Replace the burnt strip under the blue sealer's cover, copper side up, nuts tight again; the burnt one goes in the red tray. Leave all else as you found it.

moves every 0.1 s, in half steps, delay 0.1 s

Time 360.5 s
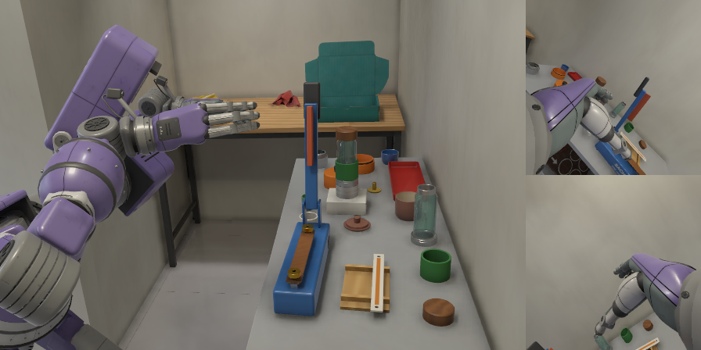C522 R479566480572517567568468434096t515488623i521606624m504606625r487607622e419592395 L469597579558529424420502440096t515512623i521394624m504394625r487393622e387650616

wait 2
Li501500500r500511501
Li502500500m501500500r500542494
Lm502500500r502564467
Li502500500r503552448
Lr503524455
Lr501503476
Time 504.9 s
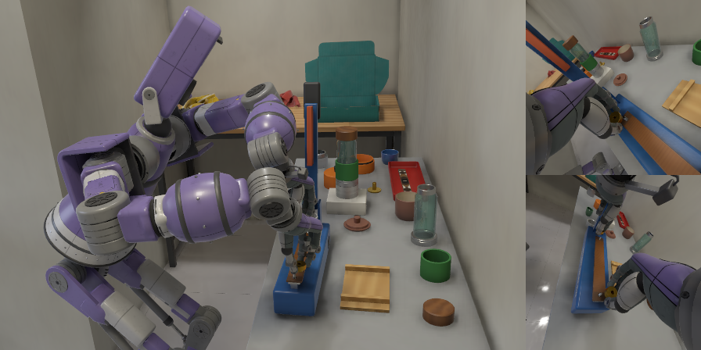C522 R507645483500600500560500580020t516530624i524565625m506564625r490543556e423607464 L512645535500600500446500416019t515471624i524436625m506437625r490458556e493590587

R490502506 L511502497
R492502507 L510502498e504512497
R493502505 L508504497
R494506503 L507506499
R496508503 L503508499
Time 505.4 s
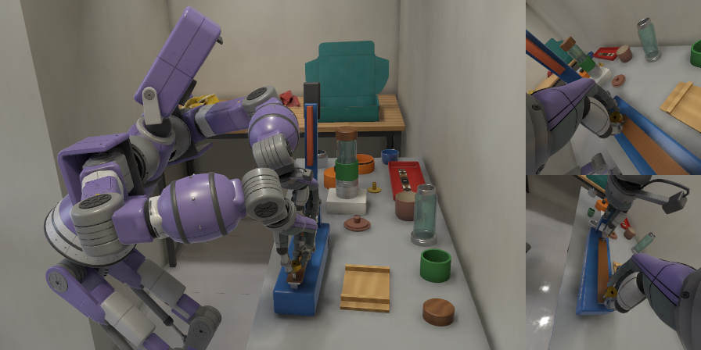C522 R504646485500600500560500580020t515530624i524564625m506564625r490543556e420608463 L514646534500600500446500416019t516471624i524436625m506437625r490457555e493592586

R499510502t501513496i499494498 L501510498
R499510502m499493498 L501512498
R500512500t501514496 L500512500
R500512500i499493498 L500510500
R500508500 L500508500
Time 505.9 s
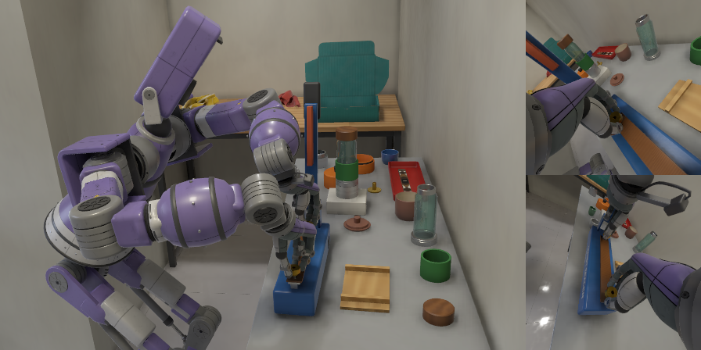C522 R504649485500600500560500580019t515530624i524565625m506564625r490543556e420609463 L514649534500600500446500416019t516471624i524436625m506437625r490457555e493593586

hold
hold
R500500500500512500500 L500500500500512500500
R500500500500526500500 L500500500500526500500e513502518
R500500500500542500500 L500502500500542500500
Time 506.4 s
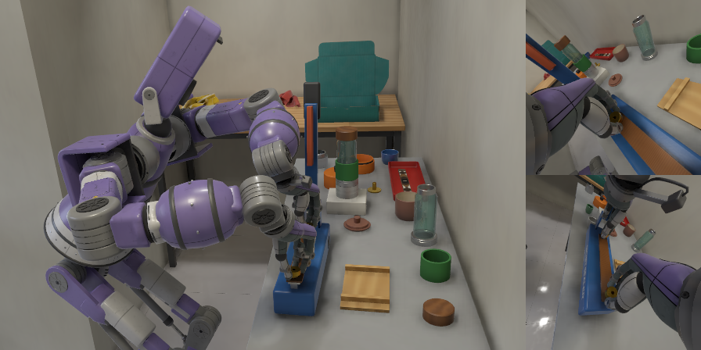C522 R504649485500600500565500576019t515530624i524564625m505564625r490543556e419609463 L514649534500600500441500419019t516471624i524436625m506437625r490457555e494593587

R500500500500560500500e459490492 L501502498500560500500
R500500500500576500500 L501500498500578500500
R500502500500590500500 L500500500500590500500
R500502500500596500500 L500502500499594502500
R500500500500596500500 L501502498499594502500
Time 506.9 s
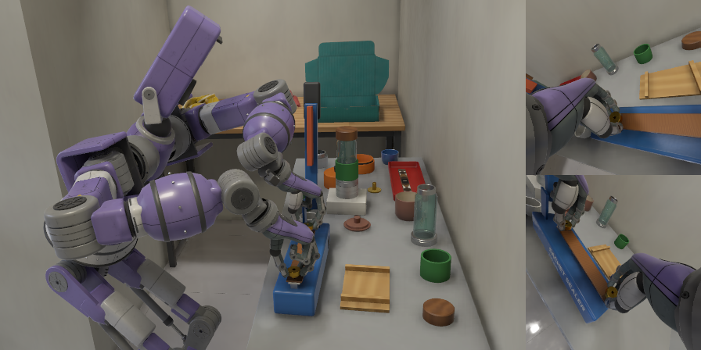C522 R504649485500600500598500520019t514530624i524564625m505564625r490543556e409608461 L515649534500600500404501473019t516471624i524436625m506437625r490457555e500590599

R500500500500598500500 L500500500500596500500
R502500501500596500500e543480509 L500500500500594500500e524512584
R503500499500596500500 L501502498499594502500
R501500498500590500500 L500500500499588502500e513520570
R501500498500558500500 L500500500500556500500
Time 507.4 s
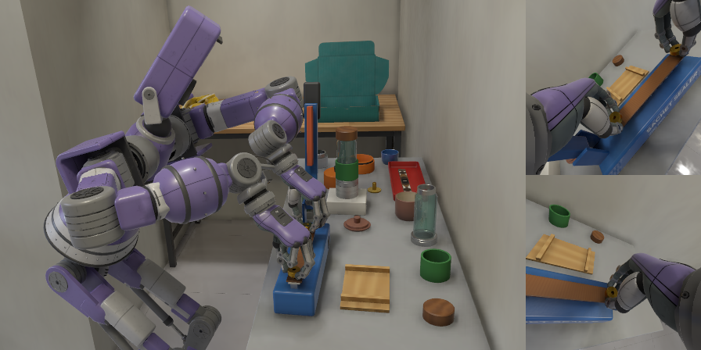C522 R504649486500600500577500436019t514530624i524564625m505564625r490543556e417604463 L515649535500600500419500558019t516471624i524436625m506437625r490457555e507593622

L498500499500520500500
hold
Lt500487496i499508498
Rt502511497i499495499m500495498 Lt500490497i499506498m500505498
R501500498500496500500t501504499i500498499m500498499 L499500497500496500500t500497499i500502499m500502499
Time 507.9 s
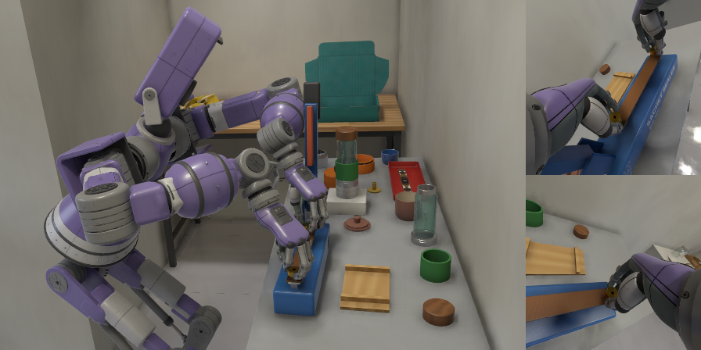C522 R504649486500600500565500424019t514530624i524564625m505564625r490543556e423603464 L515649535500600500430500571019t516471624i524436625m506437625r490457555e508594627

R501500498500490500500t500499500i500501500m500501500 L499500497500488500500t500501500i500499500m500499500
R499500497500476500500t500499500i500502500m500502500 L499500497500474500500t501501500i500498500
R499500497500458500500t500499500i500503500m500502500e466504491 L498500499500456500500t501501500i500498500m500498500
R500500500500430500500t499499500i500503500m500503500 L498500499500430500500t501502500i500497500m500498500
R500500500502406501500t499499500i500501500 L501500498500406500500m500498500e481480420
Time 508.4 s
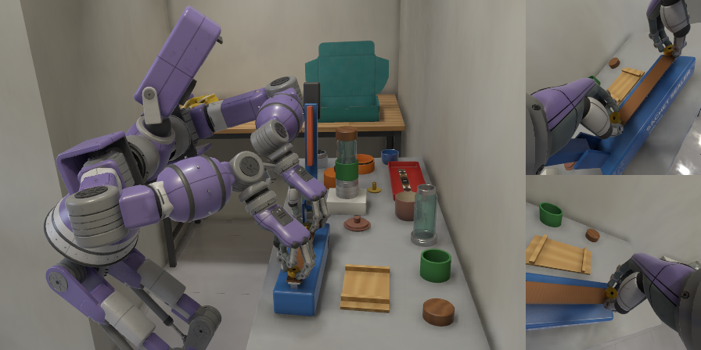C522 R504649485500600500582500443025t515526625i524566625m505566625r490543556e419604463 L515649534500600500414500552024t516473624i524434625m506434625r490457555e507593623

R498502499502400501500e450516492 L501500498502398501500m500498500
R498500499501402498500r500499503 L500498500503402499500
R500498500501404498500t501499499i500501500r500498506 L502498501501402498500t499500500r500502504
R501500498501404498500m501501500r500498506 L500500500501402498500r500503506
R501500498501400498500t501499500r500499505 L500500500503400499500r500502508e466520422
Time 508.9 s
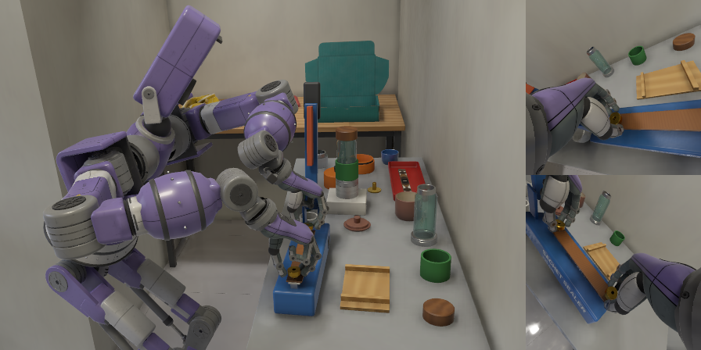C522 R504649485499600500596501529027t515526624i524567625m505568625r490541560e409607461 L515649534500600499407499463027t516474624i524432625m506432625r490458557e501591602

R500500500500398500500r500499504e558502510 L500500500503400499500e462518426
R501498503501420498500 L500500500500424500500r500500504e470510449
R503496504501462498500 L500500500500464500500r500500503
R499500502r500500501
Rr500500501
